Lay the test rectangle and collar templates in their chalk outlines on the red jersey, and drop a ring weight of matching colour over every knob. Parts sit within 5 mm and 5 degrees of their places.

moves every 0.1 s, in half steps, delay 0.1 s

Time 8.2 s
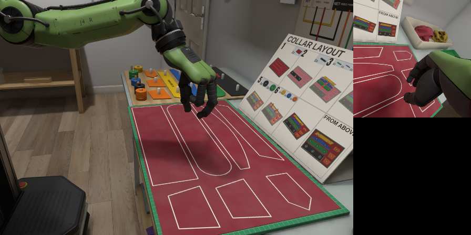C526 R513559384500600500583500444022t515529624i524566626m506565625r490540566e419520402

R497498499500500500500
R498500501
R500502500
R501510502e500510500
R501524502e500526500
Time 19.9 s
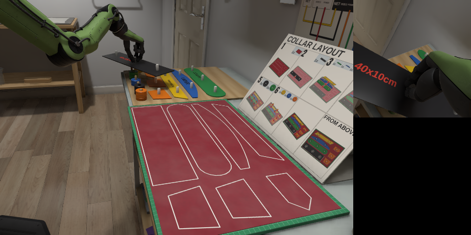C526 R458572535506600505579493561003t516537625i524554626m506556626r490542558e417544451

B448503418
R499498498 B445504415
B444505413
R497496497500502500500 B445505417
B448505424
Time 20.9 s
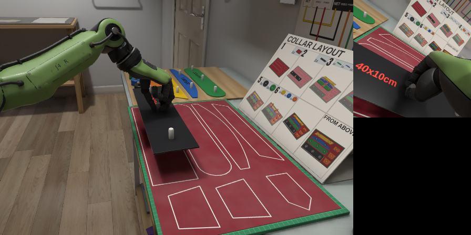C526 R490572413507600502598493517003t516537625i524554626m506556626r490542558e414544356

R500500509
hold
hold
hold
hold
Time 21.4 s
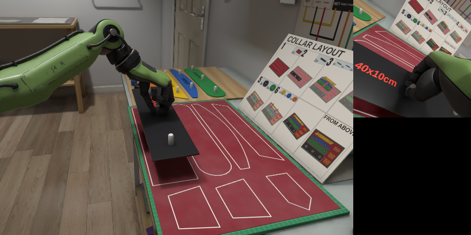C526 R490572411507600502598493516003t516537625i524554626m506556626r490542558e413544353

hold
hold
R500510500499500502500 B500500500
R502522501
R502534505500500504500
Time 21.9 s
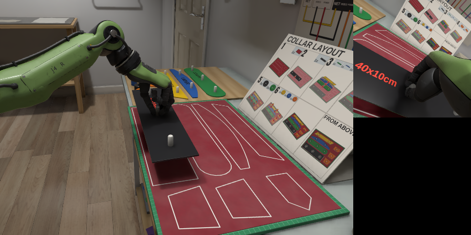C526 R490574411506600502598494516003t516537625i524554626m506556626r490542558e413544353

R501542507500500504500
R499544506500500504500
R498542504500500504500
R498532504500500504500
R498524504
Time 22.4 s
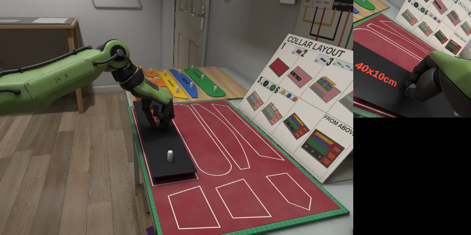C526 R490585412501600502599498517003t516537625i524554626m506556626r490542558e412545355

hold
hold
hold
hold
R500502500
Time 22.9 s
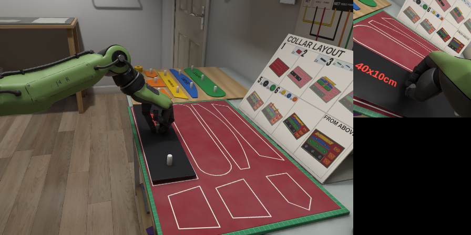C526 R490587413501600502599499517003t516537625i524554626m506556626r490542558e411545356

R501504498501498498500
R499506497
R498506499501498498500
hold
hold
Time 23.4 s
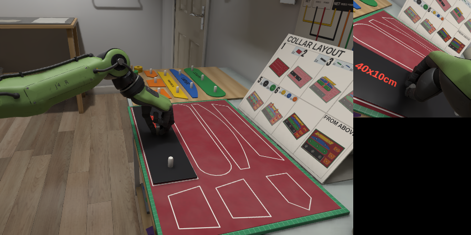C526 R490589412502600502598498518003t516537625i524554626m506556626r490542558e411545355

R500500500
hold
Rt501507498i499497499m500496499
Rt500502500i500499500m500499500
Rt500499500i500501500m500501500
Rt500498500i500502500m500502500
Rt500497499i500503499m500503499
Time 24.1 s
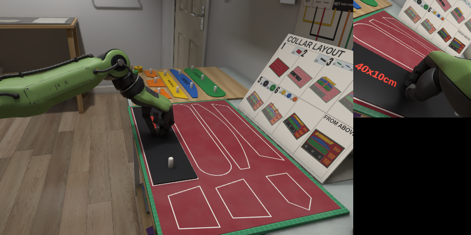C526 R490589412502600502598497518005t516536625i524555626m506557626r490542558e411545355

Rt500496500i500504500m500504500
Rt500492500i499511500m500508500r500499504
Rt500494500i499509500m500506500r500499505
Rr500498506
Rt500499500r500499505
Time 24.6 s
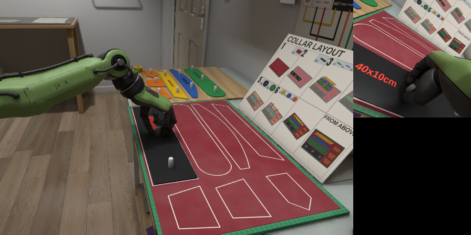C526 R490589412502600502598497518022t515528625i523565626m506565626r490541562e411545355

R500498500i501500500
R500486500500502500500
R500470500500504500500i500499500
R500448496500506500500
R503434486499512502500
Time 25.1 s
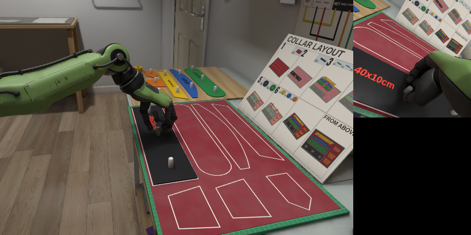C526 R490585412502600502599498516023t515528625i524565626m506565626r490540566e411545355

R508448461499520502500
R511472436496526503500
R513492428496530503500
R513498433498530504500
R510504447499524502500
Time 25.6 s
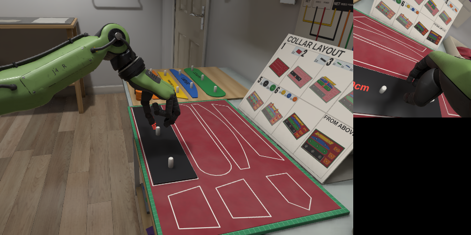C526 R492576399501600501600499495022t515528625i523565626m506565626r490540566e415543349

R507502463499516502500
R503500479500508500500
hold
R498500499500500500500
hold
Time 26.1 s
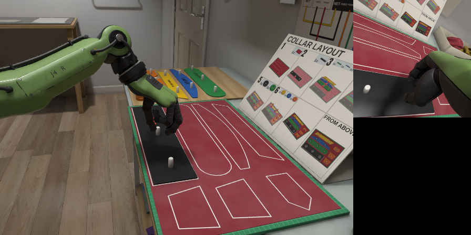C526 R493576392500600500599500484022t515528625i523565626m506565626r490540566e416542345

R500500500
B505500501
B513500504
B522500507
B531500509
B539500511
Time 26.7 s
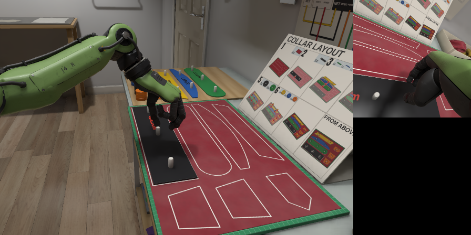C526 R496576401500600500599500486022t515528625i523565626m506565626r490540566e419542350

B546500513
B553501516
B559501519
B564501520
B567501520
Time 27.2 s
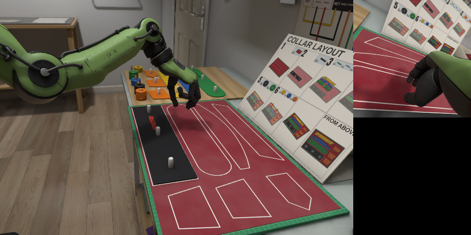C526 R509576435500600500600500492022t515528625i523565626m506565626r490540566e434542378

R499500502 B569501522
B570501522
B570501522
B569501522
B567501522
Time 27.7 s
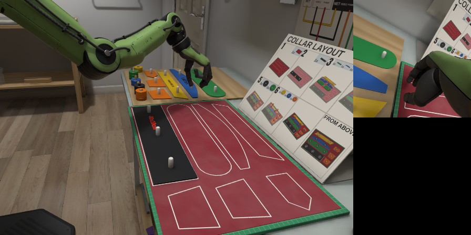C526 R522576482500600500600500500022t515528625i523565626m506565626r490540566e451542418

B563501521
B558501519
R500498497 B552501516
B545501514
B537501511
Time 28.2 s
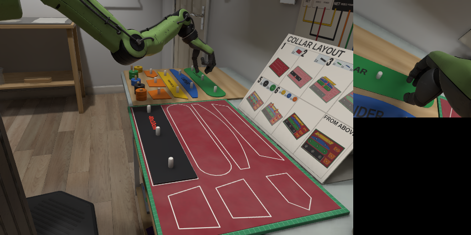C526 R530576523500600500600500507022t515528625i523565626m506565626r490540566e464542456

B529501508
B520500505
B511500503
hold
hold
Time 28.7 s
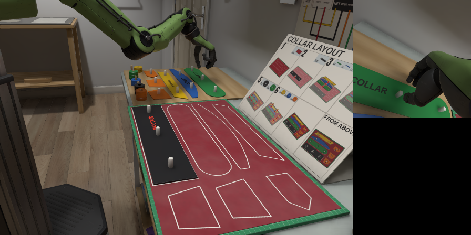C526 R532576537500600500600500509022t515528625i523565626m506565626r490540566e469542472

hold
hold
hold
hold
hold
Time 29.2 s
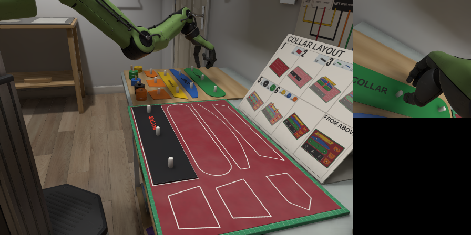C526 R532576537500600500600500509022t515528625i523565626m506565626r490540566e469542472

R499518504500496500500
R499538507500492500500
R499552504500490500500
R499552502500492500500
R500542500500494500500
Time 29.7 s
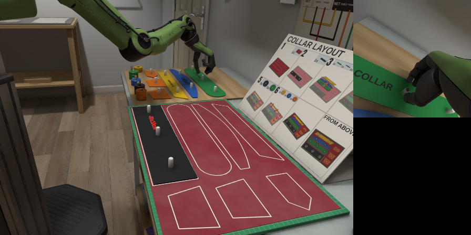C526 R532585538500600500599500515022t515528625i523565626m506565626r490540566e467544472

R500530500500494500500
hold
hold
R500500500
R500500500
Rt500505500i500495500m500495500
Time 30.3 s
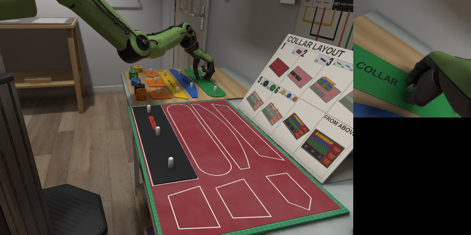C526 R532590538500600500598500518022t515528625i523565626m506565626r490540566e466545472

Rt500506500i500494500m500494500
Rt500506500i500493500
Rt500506500i500493500m500494500
Rt500505500i500493500m500494500
Rt499505500i500493500m500494500
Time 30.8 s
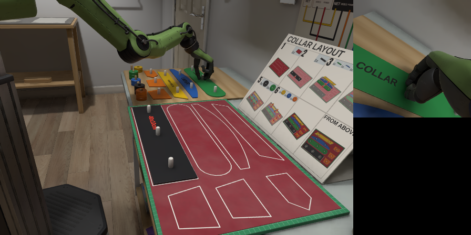C526 R532590538500600500598500518007t516535625i524557626m506558626r490540566e466545472

Rt500502499i500497499m500498499
Rt500507497i499497498m500497498r500500499
Rt501509496i499497497r500500497
R500494500t501509497i500500498
R500486500500502500500t501507499i500500499r500500497
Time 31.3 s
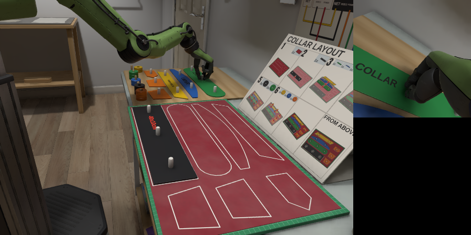C526 R532590538500600500598500518003t515536624i524553626m507556626r490540564e466545472

R500478500501502498500r500500497
R500470500t500505499i499498499
R498462499500502497500i499497499r500501498
R499454502500500497500t500506498m499496498
R499452502500500497500r500501499
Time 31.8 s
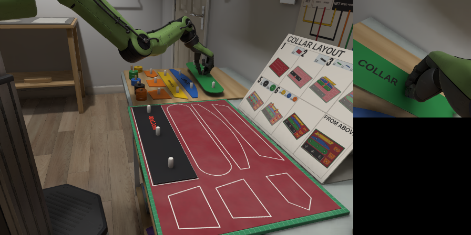C526 R532583538502600500599498516004t516537625i524554626m507557626r490541560e467544471

R497454500500500497500t501507498i499496499m499495498r500501498
R498462499
R500472500
R500484500500500500500
hold
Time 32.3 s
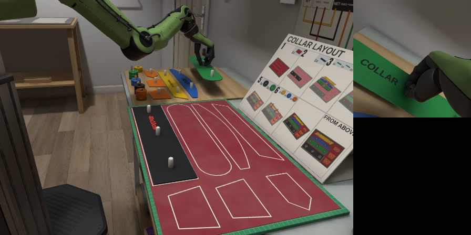C526 R532573538504600500599497516003t516537625i524554626m506556626r490542558e469542471

R500498500500500500500
hold
R500498497
R505496488500504497500
R512494476502506494500
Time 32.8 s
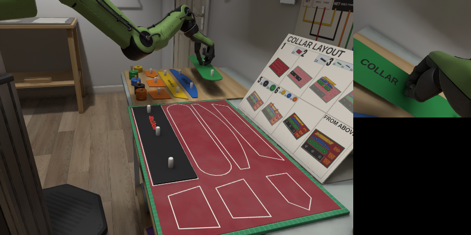C526 R532573538504600499599496516003t516537625i524554626m506556626r490542558e469542471

R517494465502508491500t499507498r500500499
R519498456502510491500
R518498463502512494500
R514500475501510498500
R506500487500506500500
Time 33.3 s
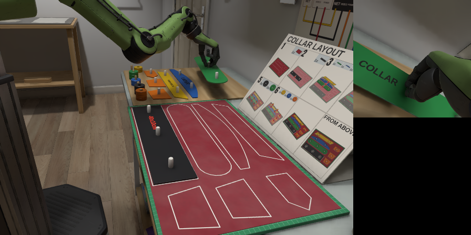C526 R537572529510599501599490506003t515537625i524553626m506556626r490542557e472542463

hold
hold
hold
hold
hold
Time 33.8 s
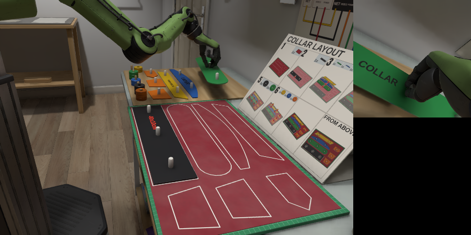C526 R537572528510599500599490505003t515537625i524553626m506556626r490542557e472542462

B495500506
B486500518
R498496499500500500500 B475499532
B465499545
R496494499 B457498554
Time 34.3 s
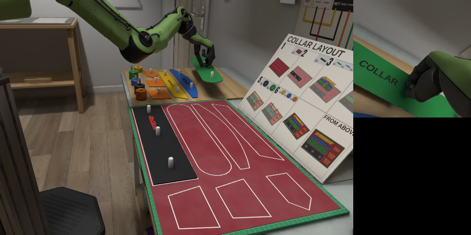C526 R530572532510600501599490511003t515537625i524553626m506556626r490542557e469542462

B450497563
R497498500 B444496571
B441496574
B440496575
R500498500 B439496576
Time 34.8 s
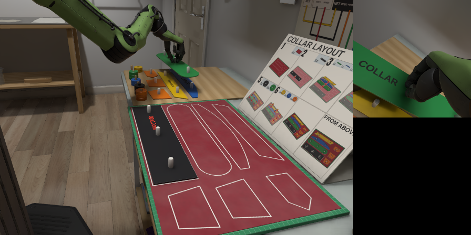C526 R496572543509600503593490536003t515537625i524553626m506556626r490542557e456542461

B441496574
B445496570
B451497562
B457497553
R501502502500500500500 B465498542
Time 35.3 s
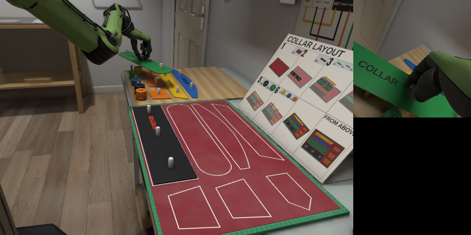C526 R460572545508600506580490559003t515537625i524553626m506556626r490542557e443542455

R501502502 B475499530
B485499517
R502502502 B493499506
B492499495
B483499485
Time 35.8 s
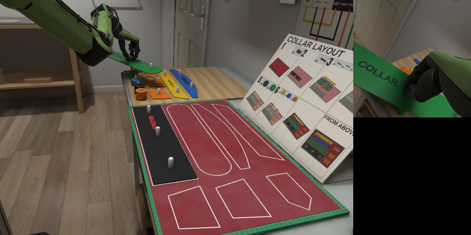C526 R451572542508599506576490565003t515537625i524553626m506556626r490542557e439542451

B469500476
R502492491 B458501465
B449501457
R501496496 B442502453
R500498500500500500500 B437503449
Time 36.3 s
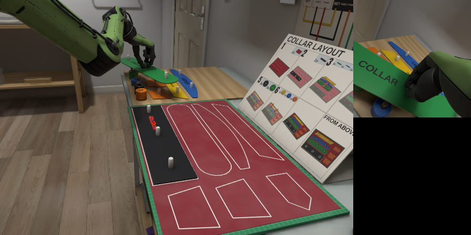C526 R472572513508599505582490557003t515537625i524553626m506556626r490542557e450542427

B435503446
B434503447
B436503449
B440503452
B447503458
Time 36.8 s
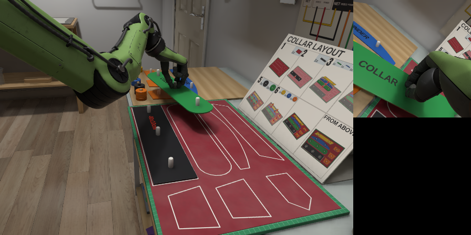C526 R503572456509599504591490540003t515537625i524553626m506556626r490542557e465541376

B455502465
R498500504 B465502473
B477501482
R498500504 B489501492
hold
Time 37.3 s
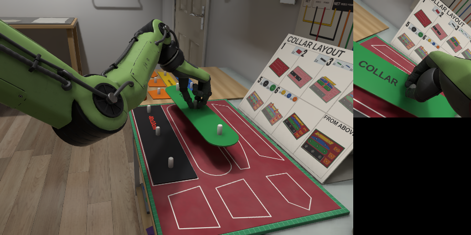C526 R516572421510599503595490530003t515537625i524553626m506556626r490542557e469542342

R499502506
hold
hold
hold
hold
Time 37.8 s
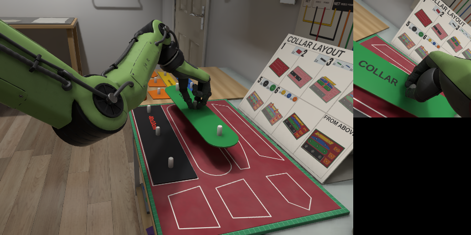C526 R515572422509600503595490530003t515537625i524553626m506556626r490542557e469542342

hold
R500510500498502501500 B500500500
R501522497499504503500
R501534497499504506500
R501542494497506507500
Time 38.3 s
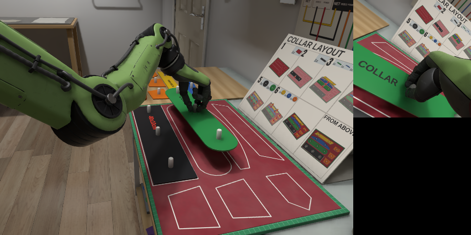C526 R515576422508600502595492529003t515537625i524553626m506556626r490542557e469542342

R501544494497506507500
R501542494499506506500
R499532496499504506500
R498522497
R499510498
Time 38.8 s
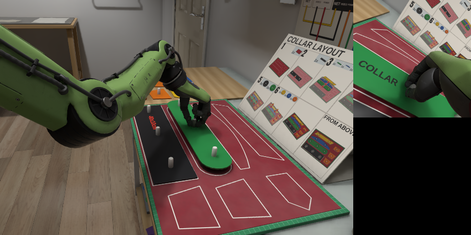C526 R516586420502600500597498524003t515537625i524553626m506556626r490542557e466543343

R499504498500502500500
hold
R500498500500500500500
hold
R500498500500502500500
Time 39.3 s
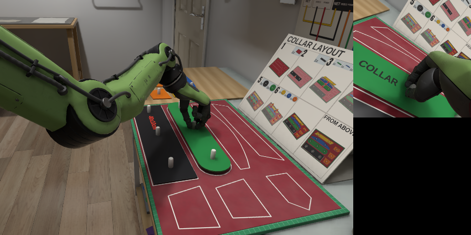C526 R516588420502600500597498524003t515537625i524553626m506556626r490542557e466544343

R499500498
R499506498501502502500
R497508499
R498506501
hold
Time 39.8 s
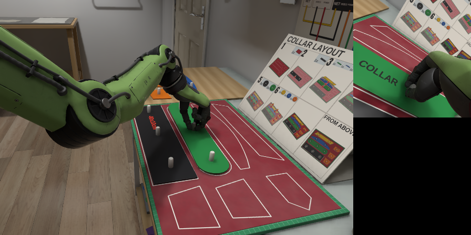C526 R515589420501600501597499523003t515537625i524553626m506556626r490542557e466544343

R500498500
hold
hold
hold
Rt500504499i500499500m500498499
Rt501500500i500499500m500499500
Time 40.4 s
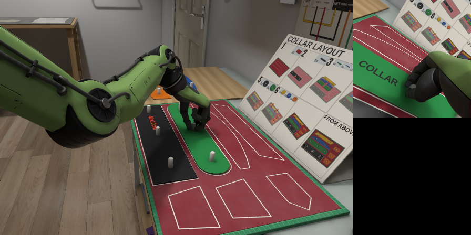C526 R515589420501600501597499523003t515537625i524553626m506556626r490542557e466544343

Rt500498500i500501500m500502500
Rt500497500i500503500m500503500
Rt500496500i500504500m500504500
R499500498t500493500i500511500m500507500r500499502
Rm500506499r500499505
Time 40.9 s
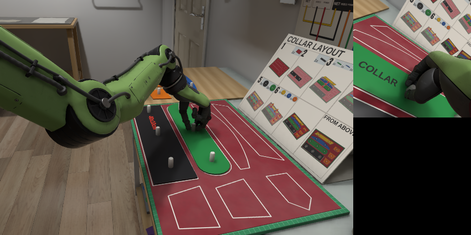C526 R515589420501600501597499523011t515533625i524557626m506560626r490542557e466544343

Rr500498506
Rr500499506
hold
Ri500500499m501500500r500500503
hold
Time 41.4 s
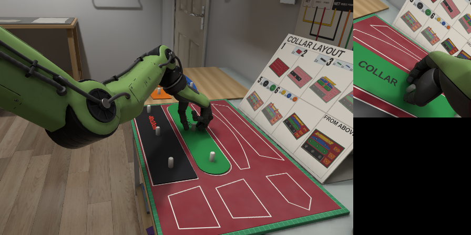C526 R515589420501600501597499523022t515528625i524565626m506565625r490540565e466544343

R500488500500502500500
R500470500500506500500
R506452498500512500500
R512442492503522501500
R520450486507530500500
R526470482510536500500
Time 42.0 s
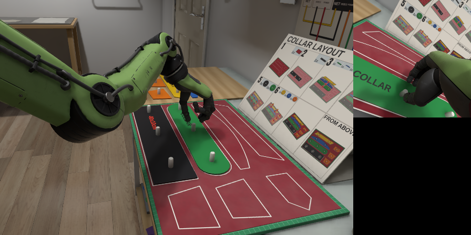C526 R517580419501600501599499513023t515528625i524565625m507565625r490540566e468541345

R530488480513536501500
R530494480514536500500
R527496479516536499500
R526498478517536496500
R529500475517534496500
